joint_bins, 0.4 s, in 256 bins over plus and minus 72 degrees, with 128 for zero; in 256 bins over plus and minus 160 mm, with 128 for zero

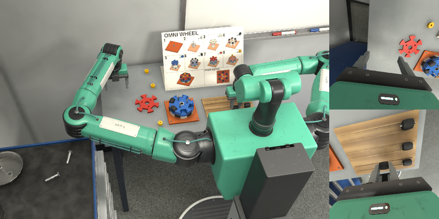R joints 89 33 -94 124 -93 87 -89, 434 -82 71, 0 0 -100, 0 -100 0, 27. L joints 105 69 -101 96 96 -93 27, 568 468 157, 0 0 -100, 0 -100 0, 85. Torso joints 569. Base. Camera -615 450 1362, 64 -11 -76, -17 -99 1

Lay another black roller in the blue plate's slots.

131 108 130 100 133 129 119 30 128 128 128 128 128 128 128 196 129 128 128 128
